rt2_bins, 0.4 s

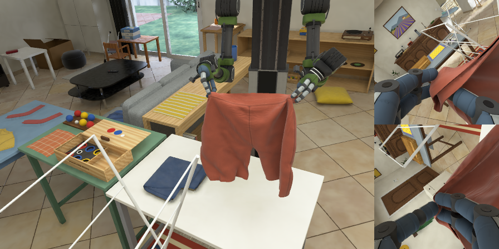R 699 -166 1341, 81 36 -47, -56 25 -79, 0, tips 0 -6 141, 12 7 144, -12 6 145. L 698 170 1342, 89 -40 -21, -41 -56 -71, 0, tips 0 5 142, 12 -7 144, -12 -6 144. Base. Camera 1729 155 1852, -79 -33 -52, -34 94 -9

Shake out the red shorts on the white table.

0 128 128 128 128 128 128 255 128 128 128 128 128 128 128 128 128 128 128 128 128 128 128 255 128 128 128 128 128 128 128 128 128 128 128 128
